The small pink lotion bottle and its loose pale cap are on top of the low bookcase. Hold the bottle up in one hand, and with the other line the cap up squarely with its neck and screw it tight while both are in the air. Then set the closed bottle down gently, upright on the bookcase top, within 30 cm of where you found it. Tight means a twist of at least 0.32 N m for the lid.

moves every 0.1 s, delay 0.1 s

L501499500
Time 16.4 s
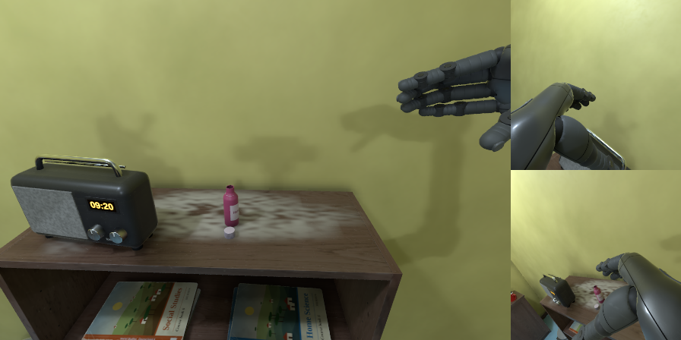C526 R550514314410543497486477596096t515488623i521606624m504606625r487607622l472604602e613577285 L422513313533535588578543454096t515512623i521394624m504394625r487393622l472396602e365548231

R500499500
R497497498499498502500
R491494495496496504500e501497500
R483491490493493507500e502495499 L500500501
R476487486490491510500e503492499
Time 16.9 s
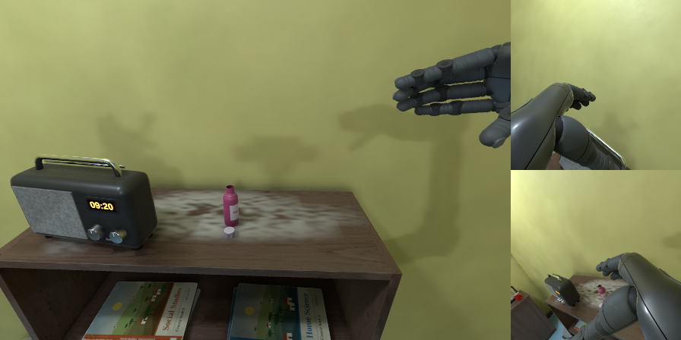C526 R548513312409540493484479596096t515488623i521606624m504606625r487607622l472604602e612576285 L422513313533535588578543454096t515512623i521394624m504394625r487393622l472396602e365548231

R471484481486488513500e502491500
R468481477481486515500e502489500
R466478474475483517500e503487499
R465475472469482518500e503486499
R466474472461480519500e504485498
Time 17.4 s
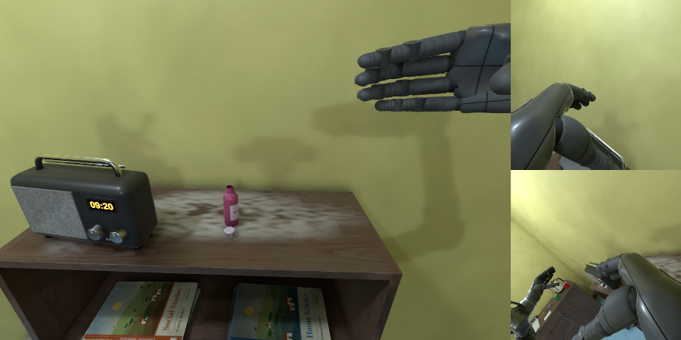C526 R533504301407513465465502594096t515488623i521606624m504606625r487607622l472604602e614572285 L422513313533535588578543454096t515512623i521394624m504394625r487393622l472396602e365548231

R469471475454479519500e504485498
R473471482447479518500e504484497
R476470491441479518500e504481496
R479472503435480517500e505482495
R483477517429481516500e506484494
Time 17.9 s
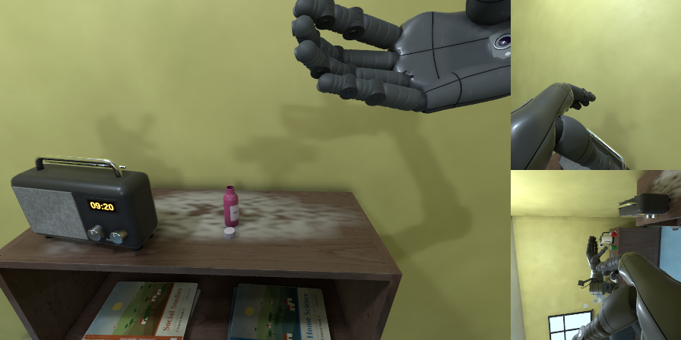C526 R520488292428449453431549553096t515488623i521606624m504606625r487607622l472604602e615564284 L422513313533535588578543454096t515512623i521394624m504394625r487393622l472396602e365548231

R486483531424483515500e505483494
R489493545422485514500e506484493
R491505556420487515500e506483492
R494519564420490516500e506482491
R499532568421494518500
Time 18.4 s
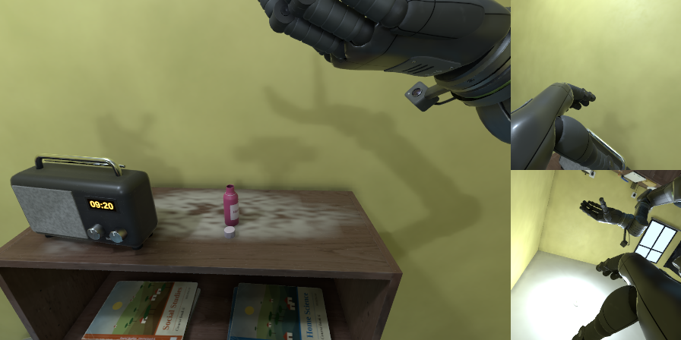C526 R514482313451418531414539467096t515488623i521606624m504606625r487607622l472604602e618556281 L422513313533535588578543454096t515512623i521394624m504394625r487393622l472396602e365548231

R504545567423498519500
R509555563426501520500
R515563557431505521500e505487490
R519566548437509520500
R522567539443512520500e505488490
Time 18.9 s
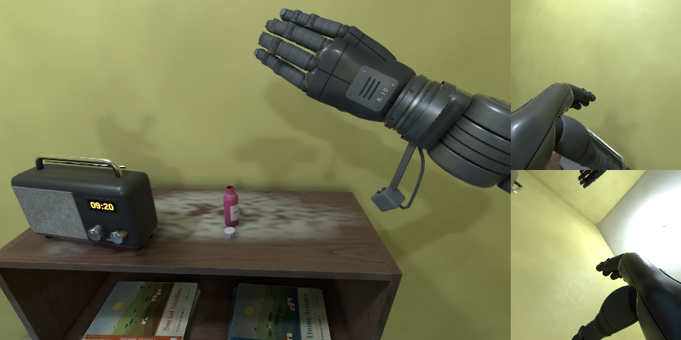C526 R518509345469488594415460467096t515488623i521606624m504606625r487607622l472604602e620550277 L422513313533535588578543454096t515512623i521394624m504394625r487393622l472396602e365549231

R523564529449513518500e504492492
R523559521456514517500e502493494
R521550514463514514500e503493494
R519542508471513511500e503493494
R515532505478510508500e503495495
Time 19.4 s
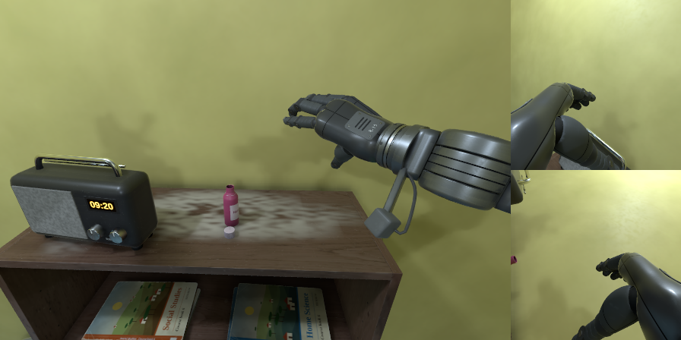C526 R529539356483551584431433526096t515488623i521606624m504606625r487607622l472604602e622546273 L422512313533535588578543454096t515512623i521394624m504394625r487393622l472396602e365548231

R511521502485507506500e501496497
R506512501492504503500
R503504501497502501500
hold
hold
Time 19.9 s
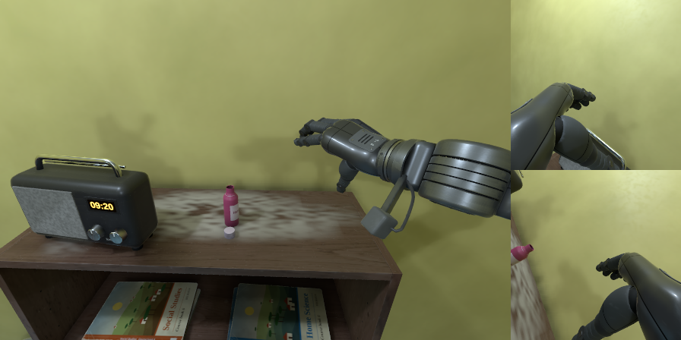C526 R532548357486564575438435544096t515488623i521606624m504606625r487607622l472604602e623545272 L422513313533535588578543454096t515512623i521394624m504394625r487393622l472396602e365548231

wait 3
R501499500
hold
hold
R498502502497500499500t500504501i500496501m500496500r500496500l500497502 L500503508502505498500t500496501i500504501m500504500r500505500l500503502
R495506503494499499500t500510501i500490501m500490500r500490500l500493504 L500507517505509497500t500490501i500510501m500510500r500510500l500507504
R490510505490499498500t500510501i500488501m500488500r500488500l500491504 L503513527507514494500t500490501i500512501m500512500r500512500l500509504
R487513507487498497500t500512500i500488500m500488500r500488500l501491504 L507516531507516493500t500488500i500512500m500512500r500512500l501509504
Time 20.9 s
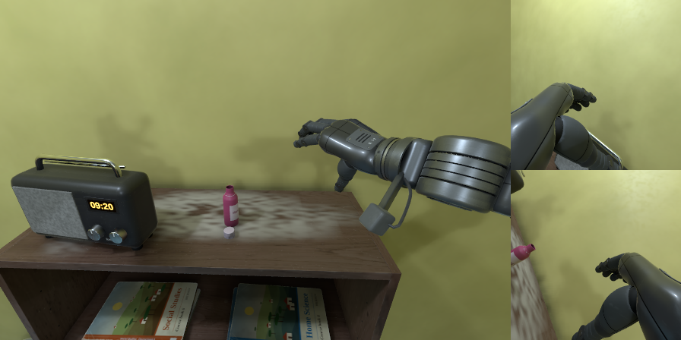C526 R531549357486567573438437546093t515492624i521600625m504602625r488602622l472601604e621543273 L422514316538532587576542451093t515507624i521400625m504398625r488398622l472399604e364555236

R486514508485498496500t500512500i500489500m500488500r500488500l501492503 L517518533507518491500t500489500i500510500m500512500r500512500l501508503
R487514507485498497500t500512500i500489500m500488500r500488500l500491502 L526517532507518491500t500488501i500505501m500503500r500506500
R487514506485498497500t500513500i500489500m500488500r500488500l500487501 L537517532506517490500t500498500i500501500m500501500r500501500l500505501e507521518
R488514506486498497500t500512500i500489500m500488500r500489500l500488500 L544516531505515490500t500496500i500501500m500502500r500501500e514522534
R487514506486498497500t500510499i500495499m500498499r500495500l500495500 L550515529503512491500t501480497i500511499m500508499r500502500e524527553
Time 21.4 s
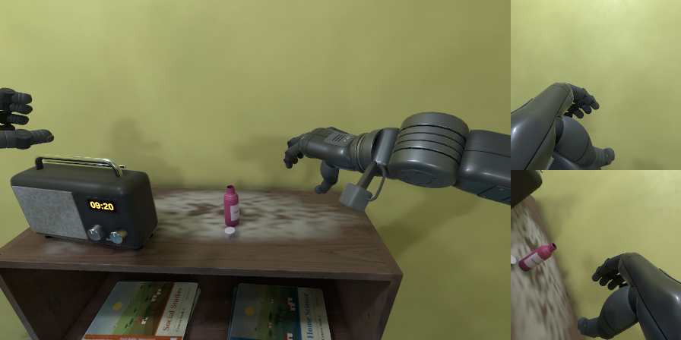C526 R525556359488582556433452557055t515511624i521582626m504582625r488582622l472585609e615537278 L432521330564516575566539436064t515491625i521413626m504411625r488412622l473411609e367577250

R487515507486499497500t500499500i500499500m500499500l500498500 L555514528502510492500t500500499i500500499m500502500
R487515507485499497500t500501500i500499500m500498500r500498500l500498500e478493516 L556514525500508493500t500505500i500499500m500501500
R486515507485498497500t501512498i500492499m500495499e476494517 L557516522499507494500m500498501
R486514506486498497500t500501500i500498500m500499500 L556517518498504494500
R487513505487498497500t500507499i500496500m500498500 L556520515498502494500
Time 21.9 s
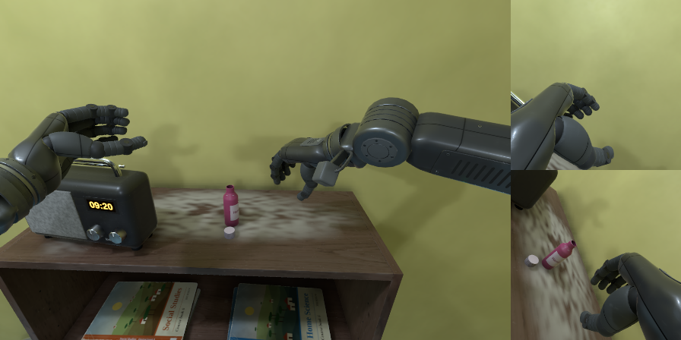C526 R519564362491594534430470564039t515521624i521574625m504575625r488575622l473577609e605534286 L457528342577505564559532426060t515490624i521415626m504415625r488414622l473412609e382590275

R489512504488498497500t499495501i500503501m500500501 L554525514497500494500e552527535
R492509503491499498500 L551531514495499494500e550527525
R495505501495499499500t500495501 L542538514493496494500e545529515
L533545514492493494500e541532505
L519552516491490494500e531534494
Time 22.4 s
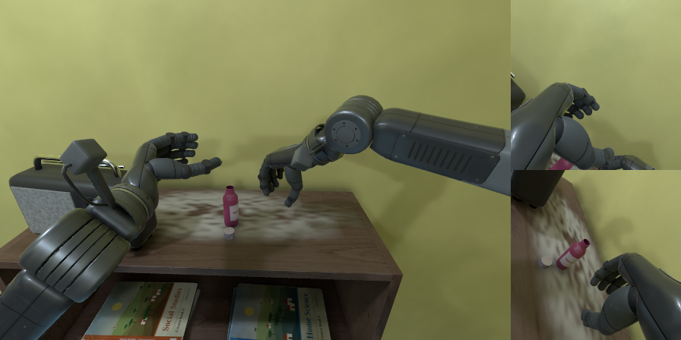C526 R514570363494598517427484567039t515520624i521574626m504575625r488575622l473577609e596535292 L481541349577502564562521425062t515491624i521415626m504414626r488414622l473412609e406603290

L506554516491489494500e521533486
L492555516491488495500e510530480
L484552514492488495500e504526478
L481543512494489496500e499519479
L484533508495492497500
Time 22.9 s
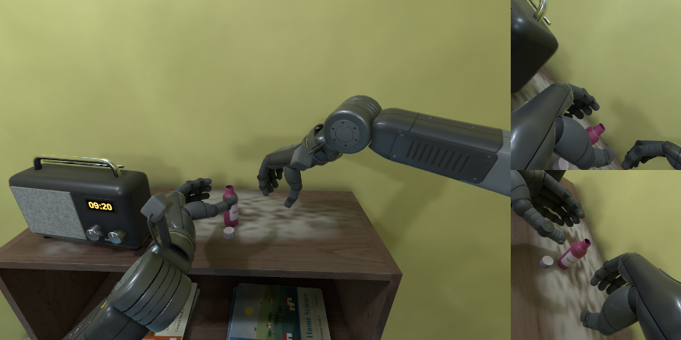C526 R514570363494598517427484566040t515519625i521574626m504575625r488575622l473577609e596535292 L482566358565505576576505435062t515491624i521415626m504414626r488414622l473412609e415617284

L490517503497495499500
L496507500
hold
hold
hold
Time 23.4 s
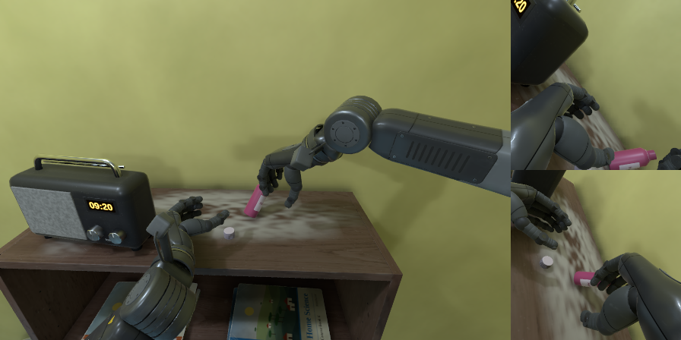C526 R514570363494598517427484566040t515519625i521574626m504575625r488575622l473577609e596535292 L478576360559507581581500441062t515491624i521415626m504414626r488414622l473412609e415621280

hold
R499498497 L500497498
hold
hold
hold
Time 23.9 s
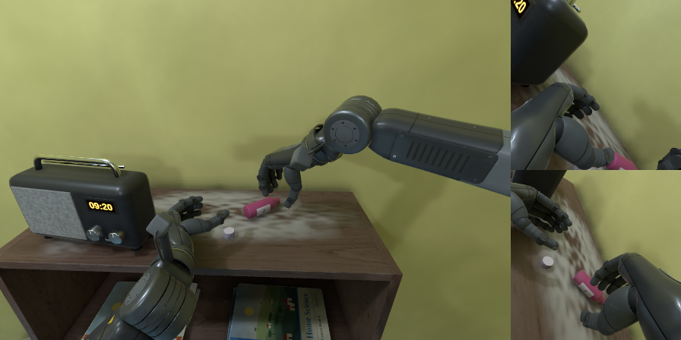C526 R513570363494598517427484566040t515519625i521574626m504575625r488575622l473577609e596535292 L478576360559508581581500441062t515491624i521415626m504414626r488414622l473412609e415621280

R495500498499499499500 L500497496497501503500
R489502497498496499500 L500495492493502507500
R480504496497493498500 L499492488490503511500
R475506496496491498500 L499491486488503513500
R471507495495490497500 L499490485486503514500e498476523
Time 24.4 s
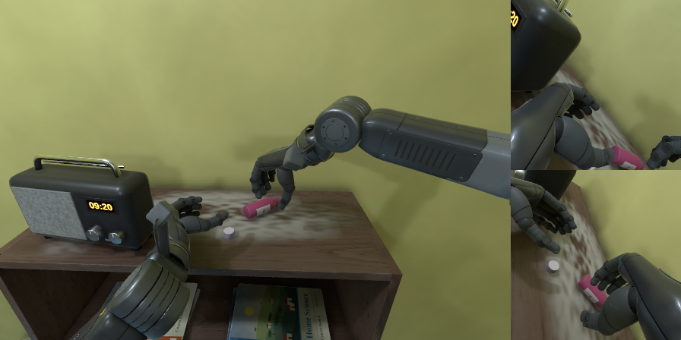C526 R509571362495599514423487562040t515519625i521574626m504575625r488575622l473577609e593535294 L478574357559520578579502439062t515491624i521415626m504414626r488414622l473412609e414618283

R469508494495489497500 L500491485486503514500
R469509494495488497500 L500491485486504514500
R469511494495488497500 L501491485486504514500
R471512494495489498500e470507511 L501490486486504514500
R474513494496490498500 L502490486486504514500e505467523
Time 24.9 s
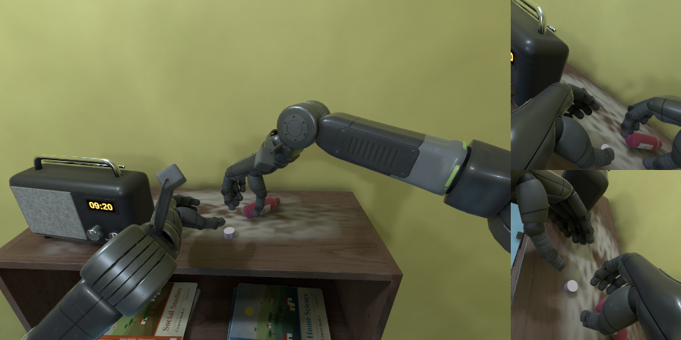C526 R494576360498600505412496548040t515519625i521574626m504575625r488575622l473577609e580539301 L477572350555550566575505434062t515491624i521415626m504414626r488414622l473412609e415607293

R481511496497492498500 L502492487488503513500e484448520
R487509497498494499500 L501493489490502511500e472439515
R493504497 L499496493494501507500e476454507
R498502497499498500500 Le489480502
hold
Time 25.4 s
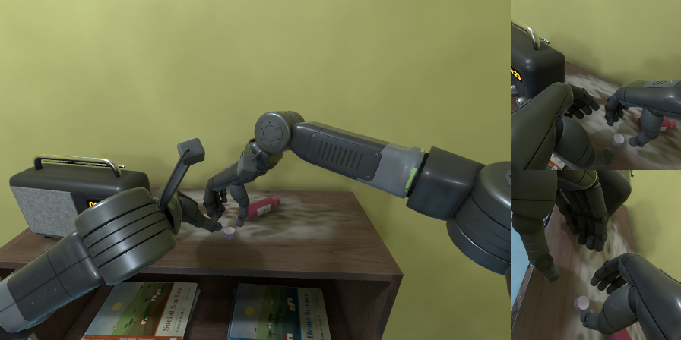C526 R487580358500600500408500539040t515519625i521574626m504575625r488575622l473577609e571541304 L477570345547568555571507430062t515491624i521415626m504414626r488414622l473412609e410586301

hold
hold
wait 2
R501498500
hold
hold
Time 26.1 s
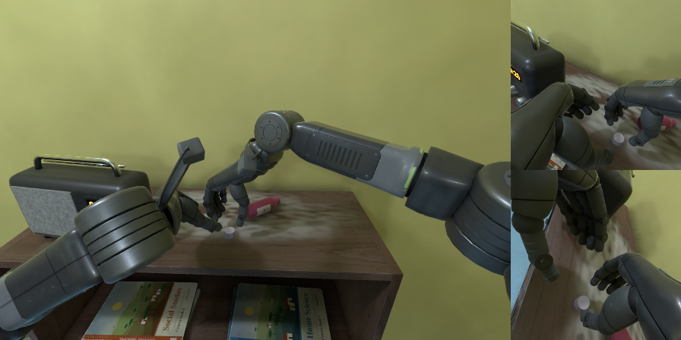C526 R487580358500600500407500538040t515519625i521574626m504575625r488575622l473577609e571542304 L477570345548569555571507430062t515491624i521415626m504414626r488414622l473412609e409585301

hold
R502505499t500503500i500498500m500499500r500498500l500498500
R502511498t500508499i500495499m500498499
R502517498t500503500i500498500m500499500r500498500
R501518498t500499500m500498500
R501516499t500497500i500501500
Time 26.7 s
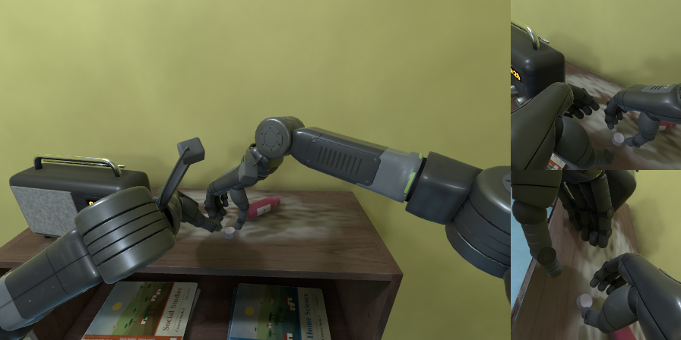C526 R487584358500600500407500538032t515524624i521571625m504573625r488573622l472575609e571543304 L477570345548569555571507430062t515491624i521415626m504414626r488414622l473412609e409585301

R501511499
R501506499
hold
hold
Rt500502500i500498500m500497500r500497500l500497500
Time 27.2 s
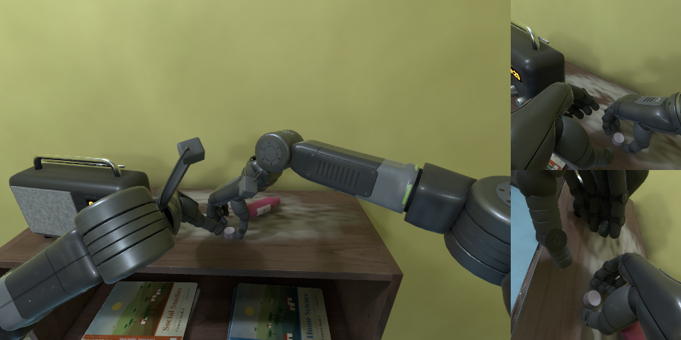C526 R487589358500600500407500538035t515522624i521572625m504572625r488572622l472575609e572546304 L477570345548569555571507430062t515491624i521415626m504414626r488414622l473412609e409585301

Rt500505500i500496500m500495500r500495500l500495500
Ri500496500m500495500r500495500l500494500
Rt500504500i500496500m500495500r500495500l500495500
Rt500504500i500496500m500495500r500495500l500495500
Ri500496500m500495500r500495500l500495500
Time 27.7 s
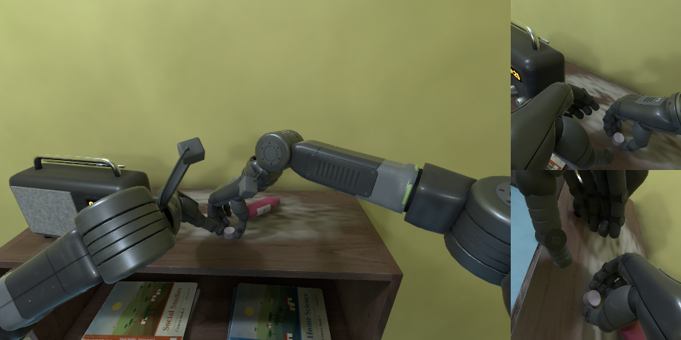C526 R487589358500600500407500538024t515527624i521567625m504565625r488566622l472568609e572546304 L477570345548569555571507430062t515491624i521415626m504414626r488414622l473412609e409585301

Rt500504500i500495500m500495500r500495500l500495500
Rt500504500i500495500m500495500r500495500l500495500
Rt500499500i500497500m500500499r500495500l500495500
Rt500505498i500498499m500499499
Rt501512497i500496499m500498499
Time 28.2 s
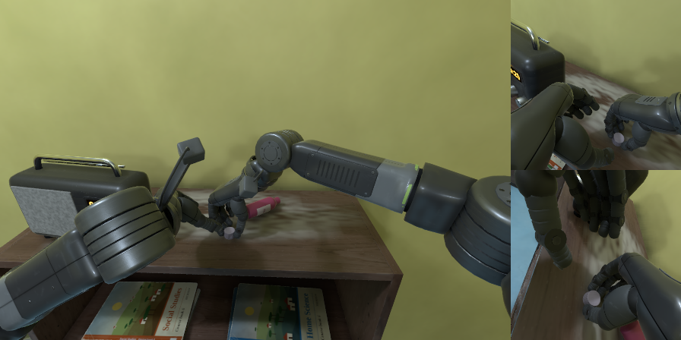C526 R487589358500600500407500538019t515528625i521562626m504561625r488558622l472560609e572546305 L477570345548569555571507430062t515491624i521415626m504414626r488414622l473412609e409585301

Rt501514496i500496498m500497499
Rt500509498
Ri499494498m500496499r500499500l500499500
hold
Rt500508498
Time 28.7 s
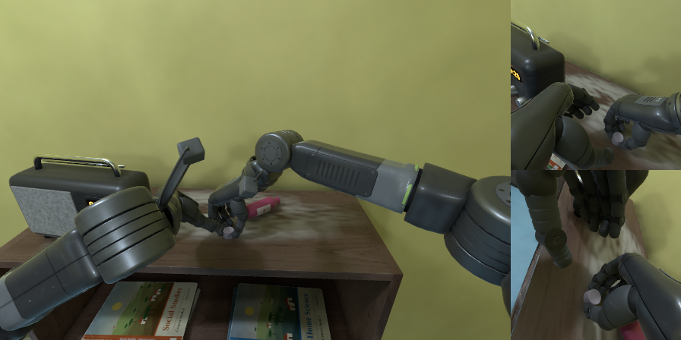C526 R487589358500600500407500538016t515531624i521563625m504561625r488557622l472559609e572546304 L477570345548569555571507430062t515491624i521415626m504414626r488414622l473412609e409585301

hold
hold
R501492498 Lt500499500i500499500r500503500l500503500
R502484498 Lt500490500i500503500m500503500
R505476497502501501500 Lt500498500i500501500r500502500
R510474495504501501500 Lt500494500i500502500
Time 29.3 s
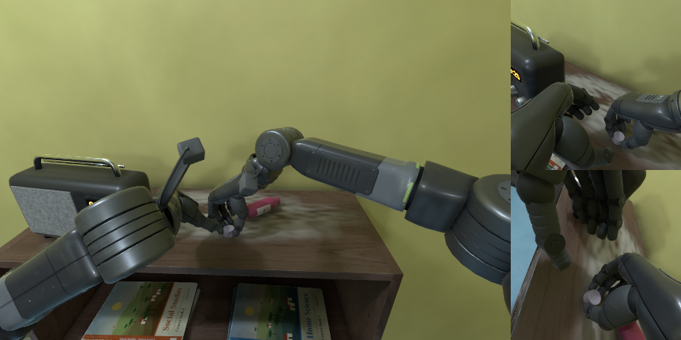C526 R487587358500600500407500538016t515530624i521563625m504561626r488556622l472558609e572545304 L477570345548569555571507430059t515489625i521415626m504415626r488416622l473415609e409585301

R518475491509502503500e529484489 Lt500503500i500501500
R525480488513503505500e541484484
R531486485517504506500e551488479
R534491483518504506500e554494475 L502498500499500501500
R535493483518503506500 L507495508496501503500
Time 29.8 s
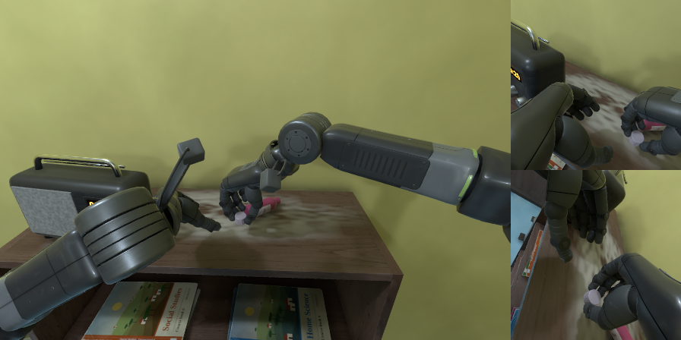C526 R496577355495599515409489541016t515530624i521563625m504561626r488556622l472558609e586539298 L477570345548569555571507430056t515488625i521417626m504417626r488417622l473415609e409585301

R535494483518503506500t500511497i500493498m501495498 L513494518493502507500e515481512
R534494483518503507500t500512497i500492498 L521494527489503511500e520466517
R534494483519504507500t500513497 L525493533487503513500e522453518
R534494482519504507500t500513496 L528494535486503514500e527448517
R534495482519504506500 L528496535486503515500e531449514
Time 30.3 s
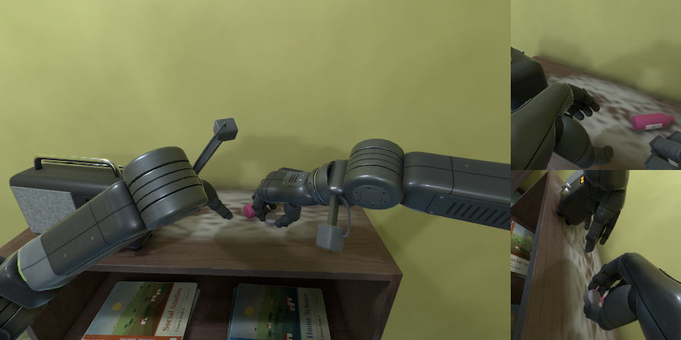C526 R511574349487589545414468539016t515531624i521563625m504561626r488556622l472558609e609540285 L483569354540580544568506427056t515488625i521417626m504417626r488417622l473415609e416574307

R533495483518504506500t501513496 L527499533486504515500e533451510
R532495484518504506500 L527501533486504515500e538454507
R528495486517503505500 L528504533486504514500e547456505
R523496488514503504500 L528506532486503514500e555462502
R514496492509502502500 L528507531487503514500e563471499
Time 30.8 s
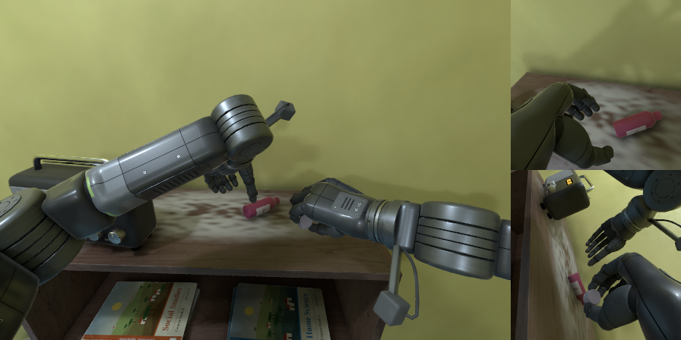C526 R526571342483570569421449532016t515531624i521563625m504561626r488556622l472558609e625552269 L496569369520596521562504422056t515488625i521417626m504417626r488417622l473415609e432551311

L526509528488503513500e567483496
L522510524489503511500e567490492
R498499500 L519509520491503509500e566494488
L514507514493502507500
L508504506497501505500
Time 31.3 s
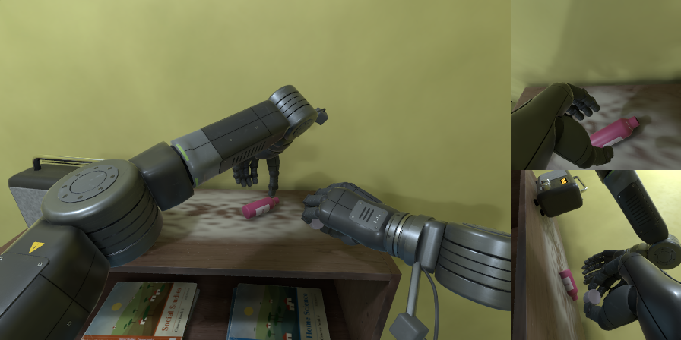C526 R530571341483564575422445529016t515531624i521563625m504561626r488556622l472558609e628556265 L506574381501600500558500419056t515488625i521417626m504417626r488417622l473415609e462542308

hold
L499500499
hold
hold
hold
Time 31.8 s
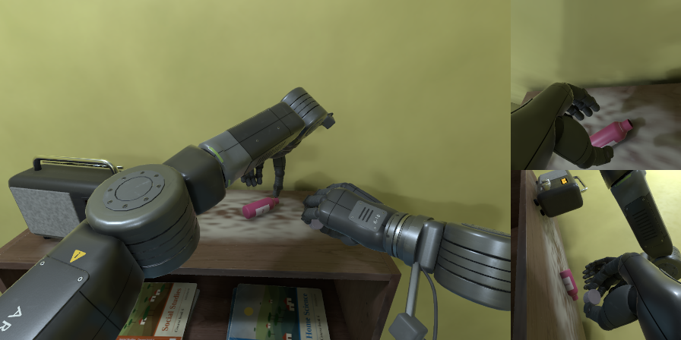C526 R530571341483564575422445530016t515531624i521563625m504561626r488556622l472558609e628556265 L508575384497600498557500418056t515488625i521417626m504417626r488417622l473415609e472543306

hold
hold
R497499499 L498499498
hold
hold
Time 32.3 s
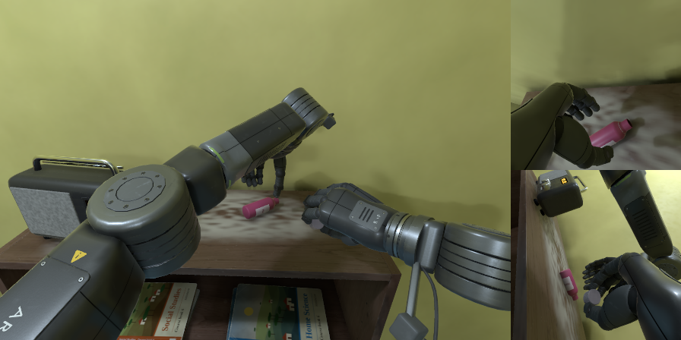C526 R530571341483564575422445530016t515531624i521563625m504561626r488556622l472558609e628556265 L509575383497600498557500418056t515488625i521417626m504417626r488417622l473415609e472543306

hold
L498507498499501500500t500499500m500502500r500501500l500502500
L498515498499501501500m500501500r500503500l500503500
L498523499499501501500t500490499i500505499m500503499
L498524499t500498500i500502500
